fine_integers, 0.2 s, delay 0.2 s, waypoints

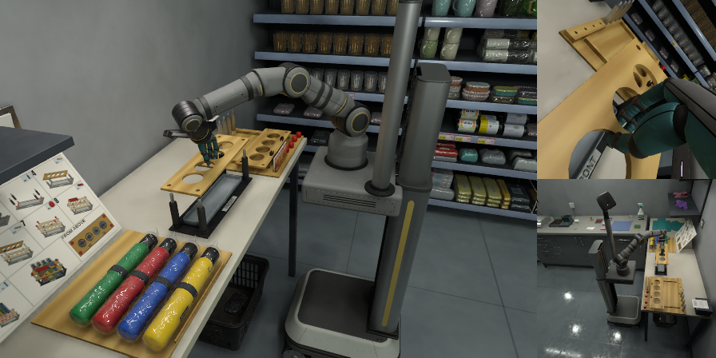R 453 249 1011, -1 -3 -100, -2 -100 3, 6, tips 13 29 105, 18 48 105, 4 49 106. Base. Camera -28 1137 1524, 27 -82 -51, -95 -30 -2
45345,24851,101117,31117,-273,-142,636,1325,2944,10484,1839,4821,10537,393,4860,10579,0,0,0

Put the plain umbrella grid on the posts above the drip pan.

45282,24681,100103,31120,-272,-135,0,1470,4233,10076,1756,4036,10254,403,4370,10371,-25,-38,2
